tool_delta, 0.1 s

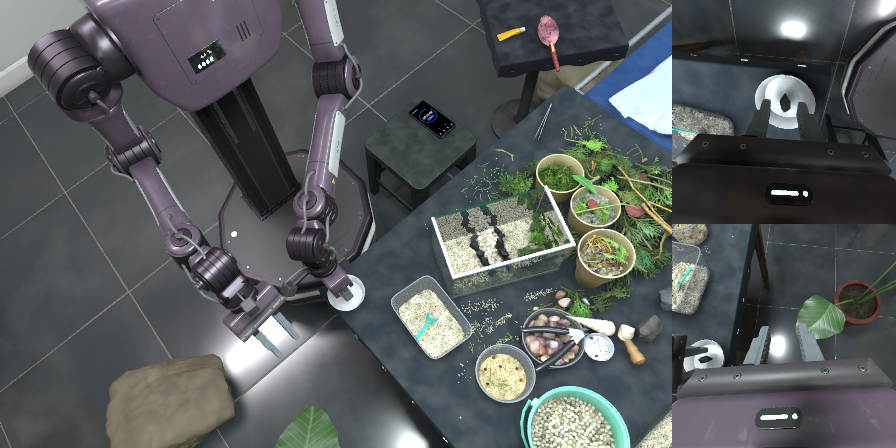R -267 1007 245, 46 74 -49, -67 -7 -74, 36. L -168 1111 387, 18 98 -11, -59 20 79, 34. Camera 1155, -15 89 44, 99 16 0

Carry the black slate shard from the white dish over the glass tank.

R500500500 L501502513500500500500
